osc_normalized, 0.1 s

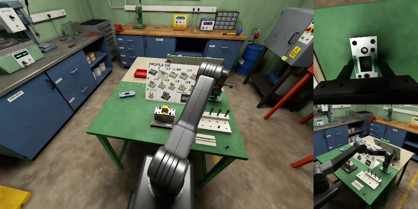R 726 -305 876, 0 0 -100, -100 0 0, 64. Base. Camera -87 14 1538, 70 13 -70, 18 -98 0

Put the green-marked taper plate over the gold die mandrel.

[-0.002, -0.002, 0.005, 0.000, 0.000, 0.000, 0.13, 0.000, 0.000, 0.000]
